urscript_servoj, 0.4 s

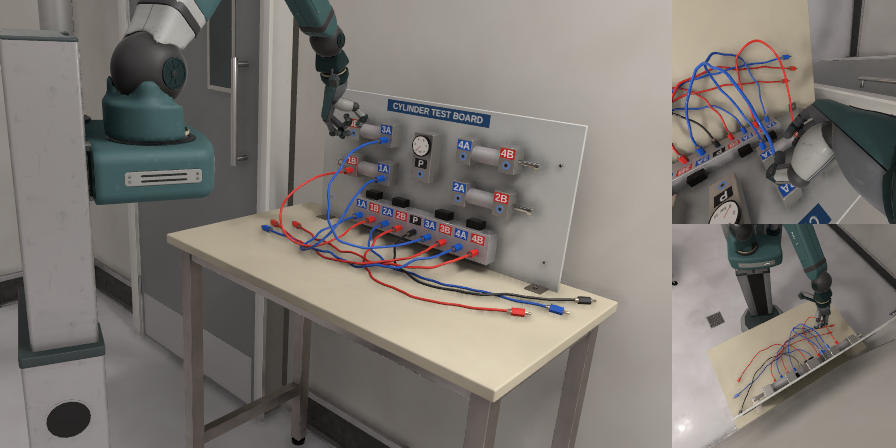R joints -33 35 96 22 -102, 596 307 1143, 72 -23 -65, -33 72 -61, 14, tips 17 26 106, 17 68 107, 6 43 74. Torso joints 824. Base. Camera -115 -1030 1396, 42 85 -31, 90 -43 5
servoj([-0.5789, 0.6172, 1.6757, 0.3799, -1.7835])
rq_move(217)
set_thumb([0.017, 0.026, 0.106])
set_index([0.017, 0.068, 0.107])
set_middle([0.006, 0.043, 0.074])
set_torso([0.824])
set_base([0.000, 0.000, 0.0000])

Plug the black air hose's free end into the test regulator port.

servoj([-0.5466, 0.4037, 2.1016, 0.1123, -1.6769])
set_index([0.017, 0.067, 0.107])
set_middle([0.006, 0.044, 0.074])
set_base([0.000, 0.000, -0.0002])
